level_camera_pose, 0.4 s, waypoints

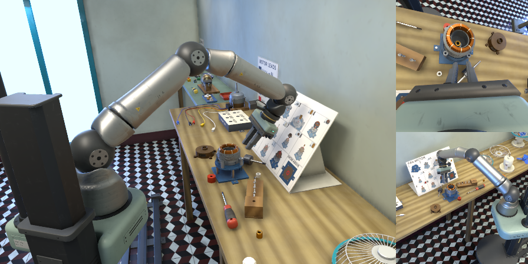R 150 500 1084, -56 82 8, -29 -29 91, 19. Base. Camera 610, -2 38 93, 100 7 0
R538625521444582508471471591019 B500500500

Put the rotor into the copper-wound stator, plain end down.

R542630523457583534511467594019
